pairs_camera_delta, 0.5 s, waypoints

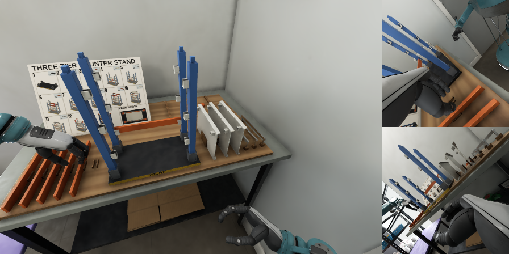R 96 270 418, -98 11 -18, -21 -58 79, 37, tips 16 21 124, 21 73 125, 4 73 125. L -355 102 470, -3 70 71, -96 17 -21, 26, tips 15 -26 124, 21 -67 125, 4 -67 125. Base. Head -16 38. Camera 1278, 0 -79 -61

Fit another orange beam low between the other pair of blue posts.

R: position x=+0 y=+0 z=+0 thumb thumb_x=+0 thumb_y=+1 thumb_z=+0 index index_x=+0 index_y=+0 index_z=+0 middle middle_x=+0 middle_y=+0 middle_z=+0 | L: position x=-19 y=+3 z=+51 rotation rx=+0.2 ry=-0.3 rz=+0.5 grip=-1 thumb thumb_x=+0 thumb_y=-2 thumb_z=+0 index index_x=+0 index_y=+1 index_z=+0 middle middle_x=+0 middle_y=+0 middle_z=+0
